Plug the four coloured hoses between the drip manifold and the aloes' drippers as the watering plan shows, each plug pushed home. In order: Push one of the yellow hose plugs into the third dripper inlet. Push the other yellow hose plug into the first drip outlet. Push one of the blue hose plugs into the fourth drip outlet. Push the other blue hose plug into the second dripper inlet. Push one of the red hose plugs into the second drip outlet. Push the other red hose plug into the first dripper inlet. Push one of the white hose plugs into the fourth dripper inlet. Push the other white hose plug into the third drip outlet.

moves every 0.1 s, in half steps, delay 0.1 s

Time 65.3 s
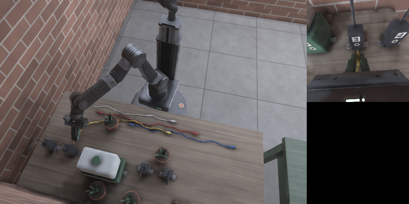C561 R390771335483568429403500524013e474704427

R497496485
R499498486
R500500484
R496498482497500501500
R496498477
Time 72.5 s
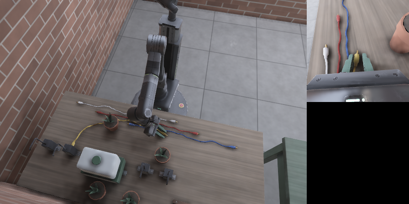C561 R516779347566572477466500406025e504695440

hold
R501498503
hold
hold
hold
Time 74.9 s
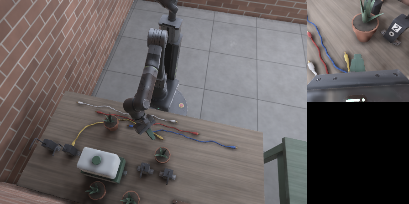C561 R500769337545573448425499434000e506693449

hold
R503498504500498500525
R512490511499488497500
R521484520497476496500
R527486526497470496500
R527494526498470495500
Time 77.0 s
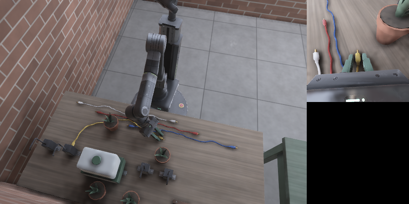C561 R511779342562570463448500414025e504694442

R500500500500498500475
hold
hold
hold
hold
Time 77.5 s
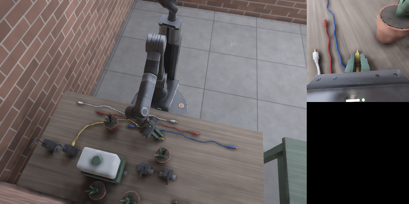C561 R511779342562570464449500414013e504695441

hold
R500494500500502500500
R491474495499510502500
R482456488499520502500
R471456482499530502500
R461466476499536502500
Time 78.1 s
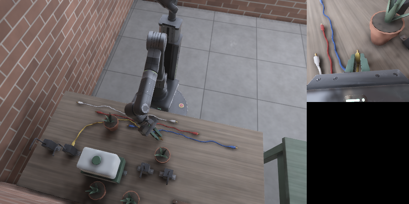C561 R507772339556570456438500422013e505694446

R454476475499538502500
R452484476499538502500
R451490478499540502500
R451490478501540503500
R456490476500538504500
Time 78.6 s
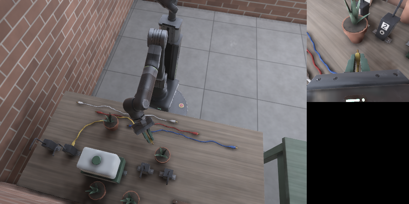C561 R496768333538571440416499446013e506693450

R460490473500538504500
R464490469500538504500
R468486467500538504500
R467486468500538504500
R461488472500540504500
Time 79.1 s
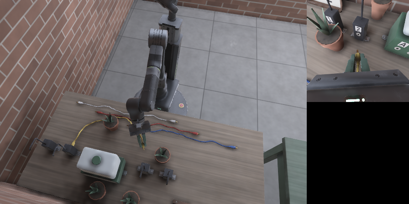C561 R484765324510572431402495481013e507693449

R444498481500540500500
R427510492499538497500
R413522505496534495500
R411528513493530496500
R425528512495526497500
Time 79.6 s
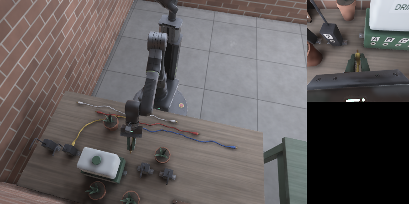C561 R465768323489571430401498514013e505694444

R447522505496520498500
R472512501498512499500
R491504500498504499500
hold
hold
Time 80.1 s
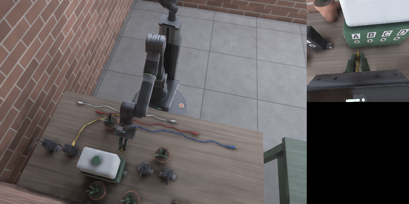C561 R458772323483569430403500523013e504695441

hold
R501498503
R500498500
R496496486
R492494473
R492496473
R495496479
R497498485
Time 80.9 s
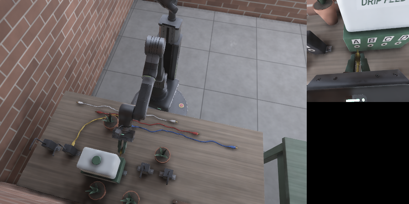C561 R456771319483570430403500523013e503695437

R496498486
R497498485
R494500481
R495502477
R493502476
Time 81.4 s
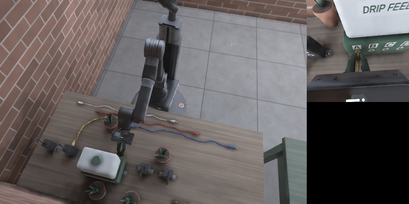C561 R456771315484570430403500523013e502696433

R493502476
hold
hold
R494502474
R493502471
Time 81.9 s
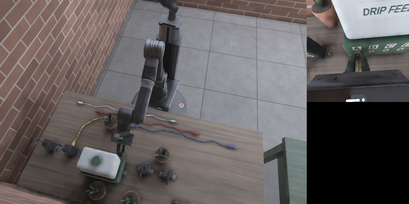C561 R456771314484571431403500523013e501697432

hold
hold
hold
hold
R498498492
R501498503
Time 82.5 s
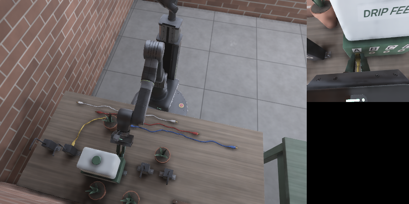C561 R455771313484571431403500523013e501697432

R500498504
R500496504
hold
hold
R500496504500500500511
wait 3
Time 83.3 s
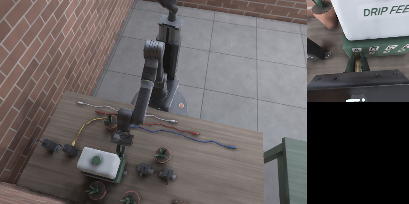C561 R455771313484570430403500523013e501697433

hold
R502500501
hold
hold
hold
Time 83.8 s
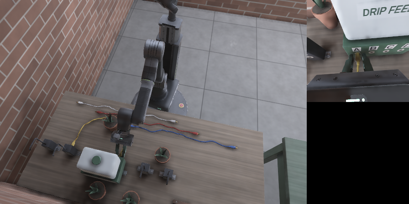C561 R455771314484570430403500523024e501697433

R513478518
R529458534497502501500
R557454542495504502500
R579470539495504502500
R591478534495504502500
R588484530495504502500
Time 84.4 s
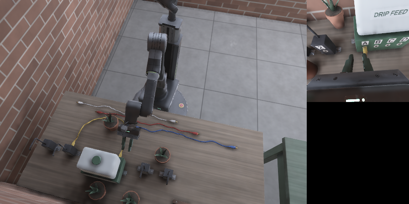C561 R466763321481567429403500525024e506694445

R556492519
R519498506
hold
hold
hold
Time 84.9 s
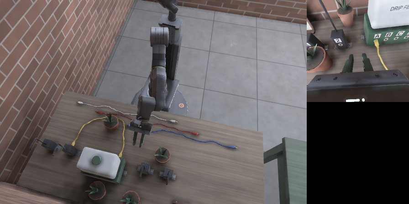C561 R478761325479566427404500527024e508693453

hold
R540490515497502501540
R579484527495504502540
R596480532493504501540
R596484530493504501540
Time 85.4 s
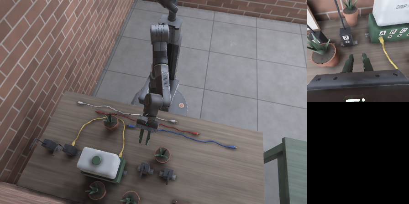C561 R492759329477563426404500529024e508693459

R597486523495506502540
R596488512495506502540
R582490483495508502540
R563492459495512502540
R536502451496510500540
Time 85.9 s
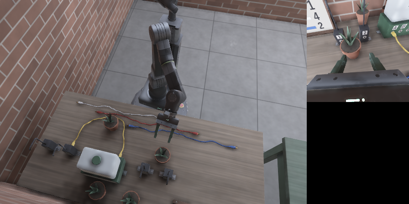C561 R514755328470559425407499537064e510693456

R513508459496506500540
R499506477498504499524
hold
hold
R499498502
hold
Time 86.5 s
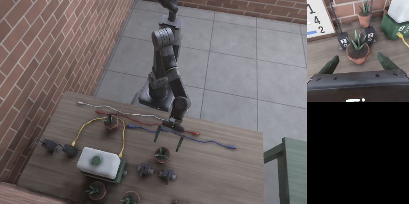C561 R516757323467558425408500540110e512693450

hold
R493512485
R484526466
R480534457
R480530457
R483526464
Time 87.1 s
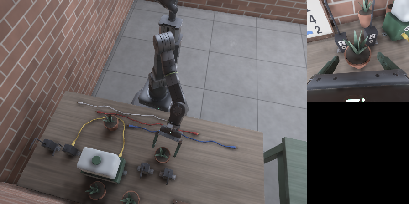C561 R512763314468558425408500540110e514695441

R488520475499500502500
R494508490
R496502498
hold
R499498502
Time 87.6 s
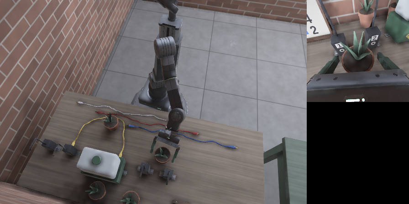C561 R511766311467557425408499540110e515696437

hold
hold
R499498502500500500470
hold
hold
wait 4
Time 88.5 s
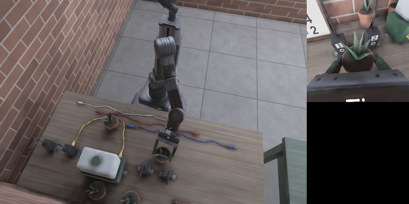C561 R511765311467557425408499540083e515696437

hold
R499496502498500499495
R500490504
R500484512
R500484525
R500494537
R500502541
